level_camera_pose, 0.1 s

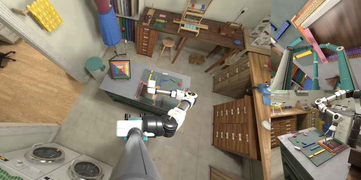R 181 1102 494, 8 93 36, -99 13 -11, 21, tips 0 -16 198, 18 10 200, -13 6 199. Base. Camera 1165, 0 93 36, 100 0 0
R545776374508593536401513489021t500500500i500500500m500500500 B500500500

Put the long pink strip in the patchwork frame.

R545776372507593537402513485006t500504499i490493497m507499498
